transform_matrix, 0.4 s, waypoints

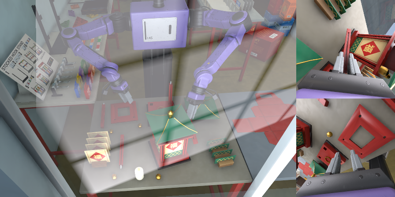R 456 -204 107, 15 36 -92, -59 -72 -37, 33. L 617 116 129, 50 -31 -81, 55 -61 57, 17. Base. Camera 1348 -94 971, -72 0 -69, 4 100 -4
right matrix: 0.794 -0.590 0.146 0.456 -0.598 -0.717 0.358 -0.204 -0.107 -0.372 -0.922 0.107; gripper: 0.033
left matrix: 0.673 0.547 0.497 0.617 0.727 -0.614 -0.308 0.116 0.137 0.569 -0.811 0.129; gripper: 0.017
base: 0.000 0.000 0.000

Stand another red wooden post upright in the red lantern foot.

right matrix: 0.961 -0.173 0.218 0.472 -0.204 -0.970 0.132 -0.308 0.189 -0.171 -0.967 0.082
left matrix: 0.305 0.934 0.185 0.567 0.838 -0.171 -0.518 0.073 -0.452 0.313 -0.835 0.185; gripper: 0.000
